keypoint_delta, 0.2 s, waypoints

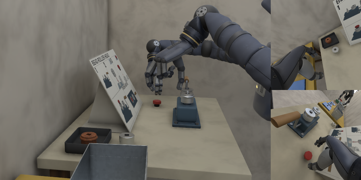R 110 334 1464, 0 100 0, 3 0 -100, 70, tips 15 5 124, 23 89 126, 7 89 125, -10 40 66, -22 39 59. L 93 193 903, 0 100 0, 99 0 12, 64, tips 15 -7 124, 23 -86 126, 6 -87 126, -10 -41 66, -21 -39 60. Camera 1215, 0 22 97, 100 -2 0

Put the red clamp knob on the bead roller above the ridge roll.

R500505500500500496500500505t500503500i501498500m500497500r500500500l500500500 L500500500495500499504500500t500500500i500500500m500500500r500500500l500500499
